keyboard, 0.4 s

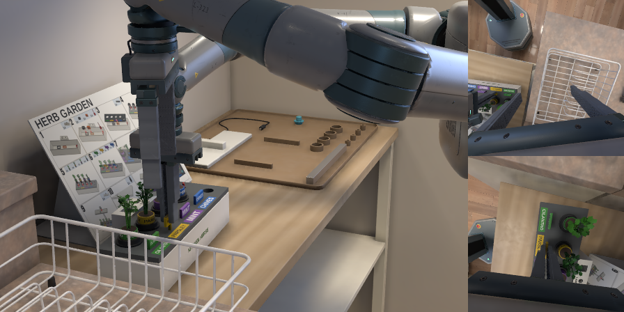R -134 582 1320, 0 100 1, -94 0 34, 5. L -112 366 1019, 0 100 0, -7 0 -100, 128. Base. Camera 697, -1 33 94, 100 2 0

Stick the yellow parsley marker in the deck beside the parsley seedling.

R> f14 x5
